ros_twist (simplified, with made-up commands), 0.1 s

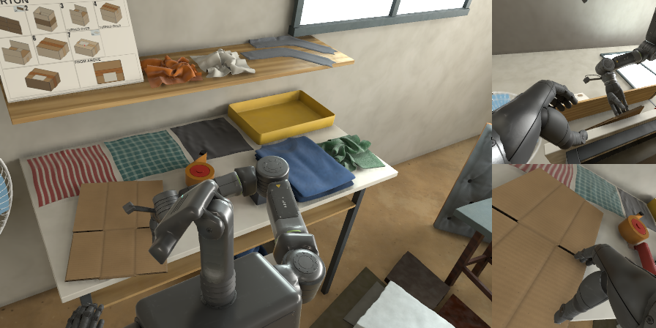R 503 -44 834, -6 16 -98, 92 -36 -12, 96, tips 15 -12 123, 21 106 124, 4 107 125, -13 107 122, -28 104 102. L 334 179 802, 76 -65 0, 0 0 -100, 52, tips 15 -13 124, 21 -80 126, 4 -80 125, -12 -81 122, -27 -83 109. Base. Camera -346 271 1805, 65 -48 -60, -53 -84 10

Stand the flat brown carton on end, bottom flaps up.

right_twist: {linear: {x: -0.011, y: 0.009, z: -0.002}, angular: {x: 0.00, y: 0.00, z: 0.00}}
right_gripper: {position: 0.096}
right_thumb: {thumb_x: 0.000, thumb_y: 0.000, thumb_z: 0.000}
right_index: {index_x: 0.000, index_y: 0.000, index_z: 0.000}
right_middle: {middle_x: 0.000, middle_y: 0.000, middle_z: 0.000}
right_ring: {ring_x: 0.000, ring_y: 0.000, ring_z: 0.000}
right_little: {little_x: 0.000, little_y: 0.000, little_z: 0.000}
left_twist: {linear: {x: 0.000, y: 0.000, z: 0.000}, angular: {x: 0.00, y: 0.00, z: 0.00}}
left_gripper: {position: 0.052}
left_thumb: {thumb_x: 0.000, thumb_y: 0.000, thumb_z: 0.000}
left_index: {index_x: 0.000, index_y: 0.000, index_z: 0.000}
left_middle: {middle_x: 0.000, middle_y: 0.000, middle_z: 0.000}
left_ring: {ring_x: 0.000, ring_y: 0.000, ring_z: 0.000}
left_little: {little_x: 0.000, little_y: 0.000, little_z: 0.000}
cmd_vel: {linear: {x: 0.000, y: 0.000}, angular: {z: 0.00}}
